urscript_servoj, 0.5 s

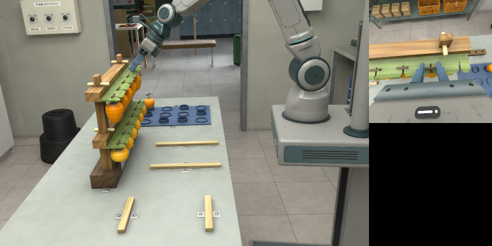R joints -9 19 -13 103 29 21 -33, 675 -2 302, 64 7 -77, 12 -99 0, 30. Torso joints 582. Base. Camera 280 1264 581, 16 -92 -36, -99 -15 -5
servoj([-0.1514, 0.3270, -0.2322, 1.8062, 0.5046, 0.3638, -0.5741])
rq_move(186)
set_torso([0.582])
set_base([0.000, 0.000, 0.0000])

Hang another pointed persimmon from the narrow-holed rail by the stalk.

servoj([-0.1826, 0.3494, -0.2713, 1.7829, 0.5414, 0.3735, -0.5994])
rq_move(168)
set_base([0.000, 0.000, 0.0002])
